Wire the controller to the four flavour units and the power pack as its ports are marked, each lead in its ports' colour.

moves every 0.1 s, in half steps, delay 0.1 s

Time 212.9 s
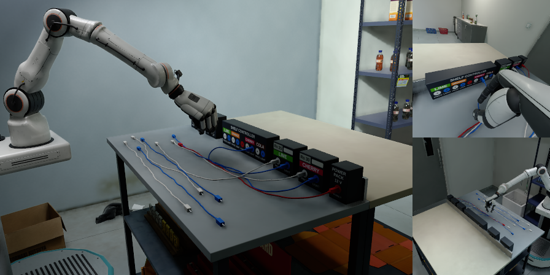C516 R495597604509593536594504466007t521546677i522587678m509562605r486557594l470555585e367487603

R457502529502466499500
R455504534500464500500
R455506538501462502500
R456510542503460501500
R459512543503462501500
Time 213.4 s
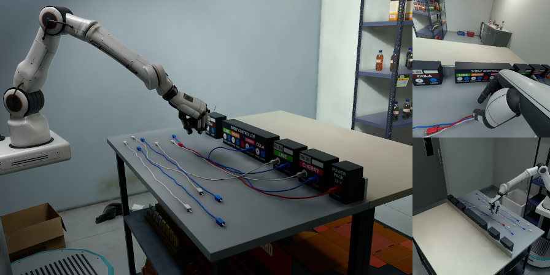C516 R483598613497593537600504499007t521546677i522587678m509562605r486557594l470555585e365486602

R459516550501462502500
R461522555501462502500
R462528559501464502500
R469532554503470501500
R477534547503478501500
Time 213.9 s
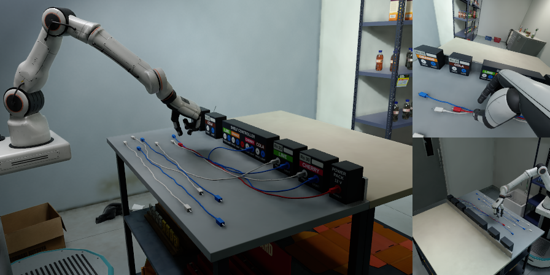C516 R473604627484593533594504533007t521546677i522587678m509562605r486557594l470555585e369488604

R484530532501488502500
R488522519
R493512509
hold
hold
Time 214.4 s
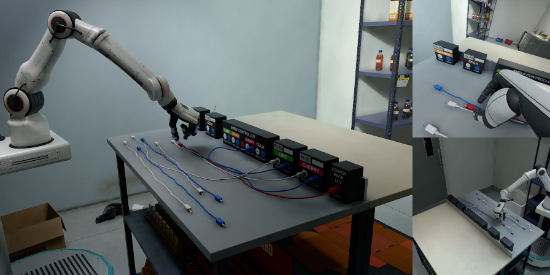C516 R470611633481593532591505541007t521546677i522587678m509562605r486557594l470555585e371489605

hold
R496504508
R494510517
R492520524500502500500
R494526524
R494528517500502500500
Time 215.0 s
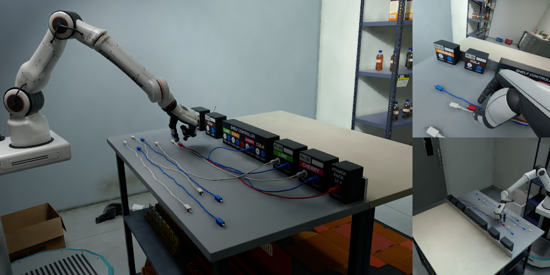C516 R469614637481593532592505540007t521546677i522587678m509562605r486557594l470555585e372490607

R495526510
R498520505
R498512501
R497508499
hold
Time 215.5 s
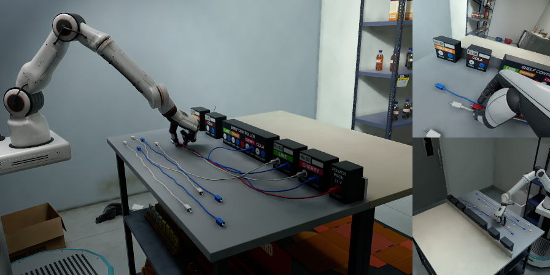C516 R469619639481593533592504539006t521546677i523585678m509562605r486557594l470555585e374492607

R496508500500500500500i499502501
hold
Ri499503501
R496506500t500503500i500499501
R496504500t500506500i500496501
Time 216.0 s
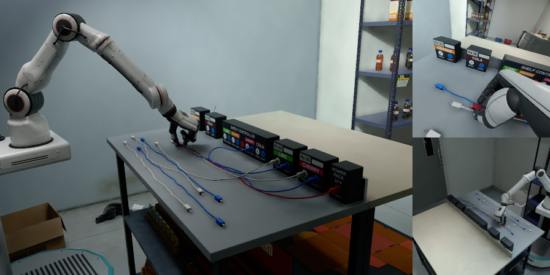C516 R469619639482593533592504539006t521546677i523585678m509562605r486557594l470555585e374492607

R496500500i500495500
R496500500t500506500i501493500
Rt500503499i501495498
Rt501508497i502490497m500500498r500500498l500501498
Rt501514496i502485495m500499495r500500496l501500496
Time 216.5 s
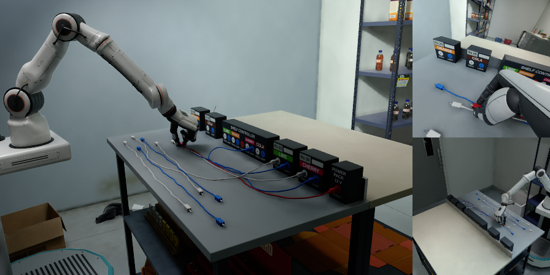C516 R469619639482593533592504539000t521550677i523581679m509562605r486557594l470555584e374492607

Rt501516495i502483495r500500496l501501496
Rm500500495r500500496l501501496
R497498499m500500495r500500496l501501496
R497490499r500500496
R497478499m500500496r500501496l500501497
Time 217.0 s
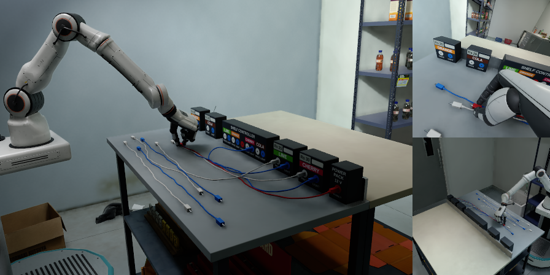C516 R469618639481593533592504539000t521551677i523580679m509561598r486557587l470557578e374492607

R502462495500506500500t501512497i502488496m500500496r500501496l500501497
R507450491500512500500t501508498i502491497m500500496r499501496l500501497
R513444484499520503500t501509498m500501497r499501497l500501497
R519446478498528507500t501511497i501490497m500501497r499502498
R526454471499532509500t501513497i501488497m500501497r500502498l500501498
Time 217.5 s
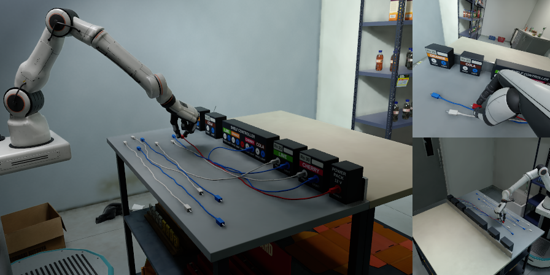C516 R472606636484592535597507525000t521550677i523580679m509562592r486558582l469558574e367486607

R530462467497534510500t502514496i502487496m500501497r500502498
R532472467497534510500t502515496i503485495r500502498
R532478467498534507500t502516495i503484494m500501499
R530484467498534507500
R532488467498536507500
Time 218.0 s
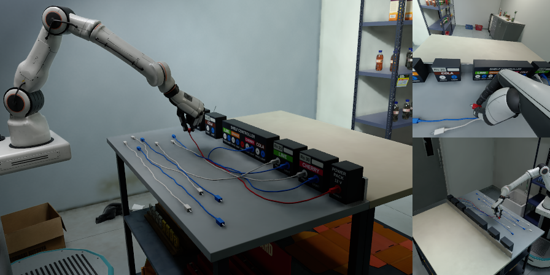C516 R481599627488591539598516493000t521551677i523579679m509564589r486561580l469559572e366486607

R532490467500536506500
R531494469500534504500
R529496470499534503500
R529498470498536501500
R527500471497534499500
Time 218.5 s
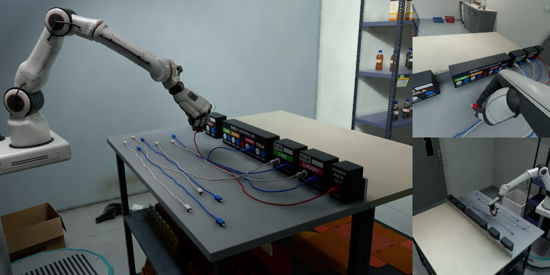C516 R491598618498591542590520460000t521551677i523580679m509564589r486561580l469559572e368487607

R529500474497532497500
R528502477496530495500
R524504478496530495500
R523504481496528495500
R523504481495526493500
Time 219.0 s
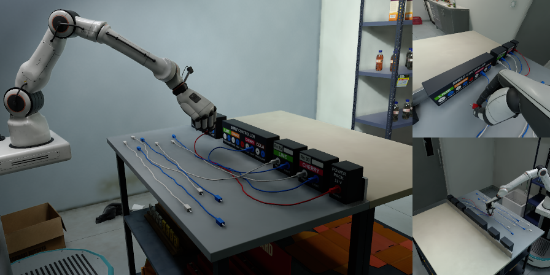C516 R499599611513591539575517436000t521551677i523580679m509564589r486561580l469559572e371489609

R525508482493526494500
R525510482494528496500
R530512482492530496500
R536516482492530495500
R541524485492532495500
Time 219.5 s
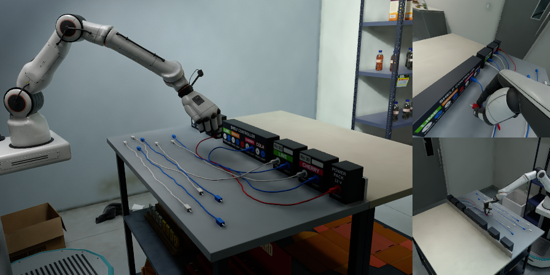C516 R509602605526592529556510418000t521551677i523580679m509564589r486561580l469559572e377494612

R544530488492532495500
R541532495494526496500
R534532500495520498500
R523528504497512499500
R515520507
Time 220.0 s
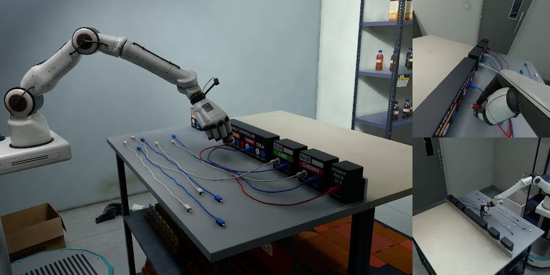C516 R519610603533593519538505408000t521551677i523580679m509564589r486561580l469559572e387505615

R505508502
Rt502512497i501489497
Rt502508498i501492498
R498498501m500500502r500500501l501500501
Ri501491497l501499502
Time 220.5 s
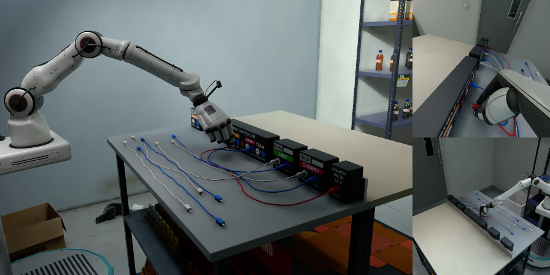C516 R521612603533593518537505407000t522551677i523580680m509564589r486561580l469559572e389508616

Rm500499503r500499502
hold
hold
hold
hold
R506496504
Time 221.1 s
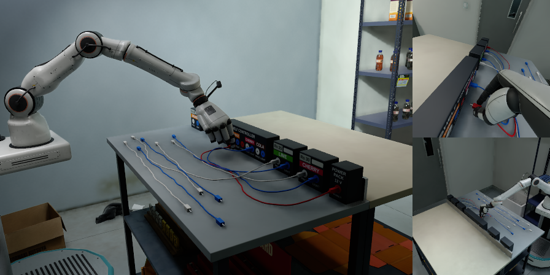C516 R521612603533593518537505407000t522551677i523580679m509563592r486560582l470558574e389508616

R515494507
R518494508500498500500
R516496509
R514496508
R511496507
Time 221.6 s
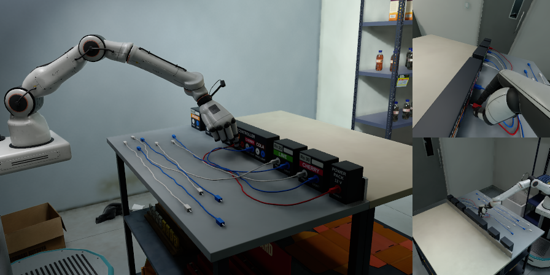C516 R526611605533593518538505408000t522551677i523580679m509563592r486560582l470558574e392512617

R506498504t500509497
R503498503499500498500
R503496503
R503496503
Ri502490497
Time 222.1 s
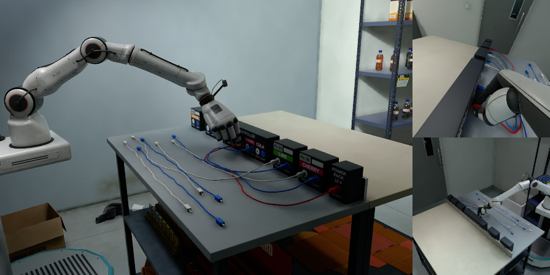C516 R528611606533593518538504408000t521551677i522580679m509563592r486560582l470558574e393514617

Rt501510497i502488496m500500499r499501499
Rt502511497i502487496m500501498l500501499
Rt502513497i502486496r499501498
Rt503516495i503483494
R500498504t503521493i504478492m500500499
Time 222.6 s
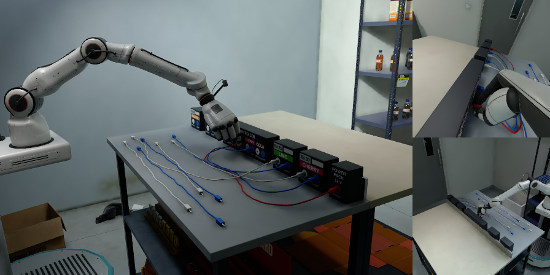C516 R528611606533593518538504408000t520551677i523580679m509564590r485561581l469559573e393514617

R500500504t503521493l500500499
R502500506m500500499r500501499
R503502509
R504502511
R506502511
